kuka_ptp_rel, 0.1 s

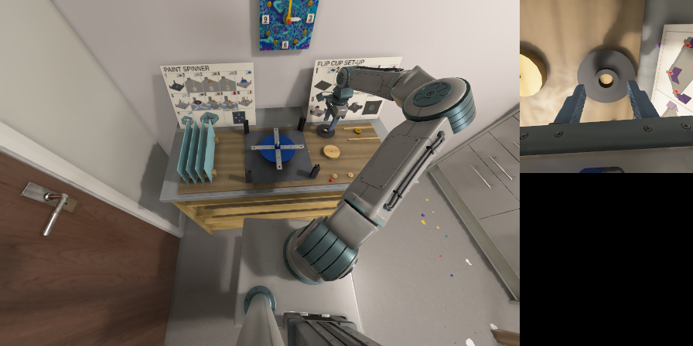R joints 44 55 53 82 -45 66 -86, 637 -144 71, 0 0 -100, 98 19 0, 55. Torso joints 514. Base. Camera -9 154 660, 51 3 -86, 5 -100 0

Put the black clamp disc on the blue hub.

PTP_REL {A1 -0.25, A2 0.59, A3 -0.61, A4 0.36, A5 -0.44, A6 -0.96, A7 0.34}
